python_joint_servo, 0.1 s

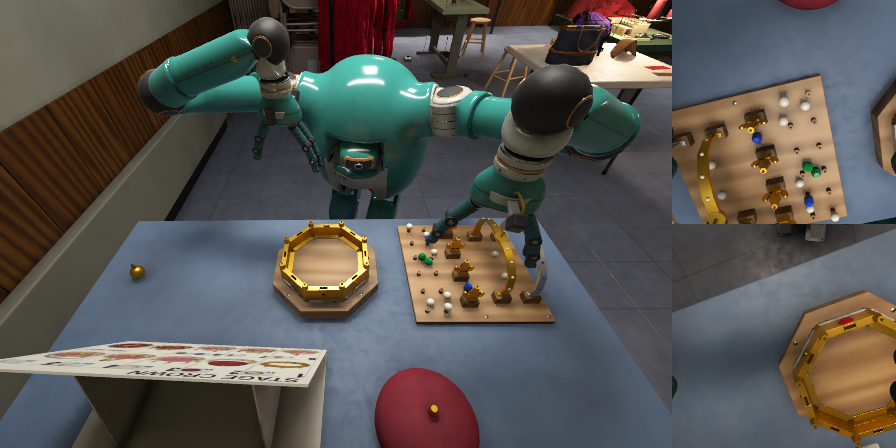R joints 120 60 -48 121 119 -109 6, 357 -109 1051, 0 0 -100, 0 100 0, 126, tips 0 -75 146, 12 74 147, -12 74 147. L joints 113 79 -55 92 -77 113 -46, 512 304 1051, 0 0 -100, 0 -100 0, 126, tips 0 75 145, 12 -74 147, -12 -74 147. Torso joints 384. Base. Camera 894 181 1421, -68 -22 -70, -29 96 -2
right.servo_j([2.100, 1.052, -0.844, 2.118, 2.073, -1.907, 0.109])
right.gripper.move(0.126)
right.move_thumb(0.000, -0.075, 0.146)
right.move_index(0.012, 0.074, 0.147)
right.move_middle(-0.012, 0.074, 0.147)
left.servo_j([1.973, 1.377, -0.954, 1.602, -1.338, 1.977, -0.807])
left.gripper.move(0.126)
left.move_thumb(0.000, 0.075, 0.145)
left.move_index(0.012, -0.074, 0.147)
left.move_middle(-0.012, -0.074, 0.147)
torso.move(0.384)
base.move(0.000, 0.000, 0.000)

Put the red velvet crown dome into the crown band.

right.servo_j([2.101, 1.050, -0.845, 2.118, 2.074, -1.908, 0.111])
left.servo_j([1.972, 1.381, -0.953, 1.606, -1.337, 1.976, -0.807])
base.move(0.010, -0.012, -0.109)
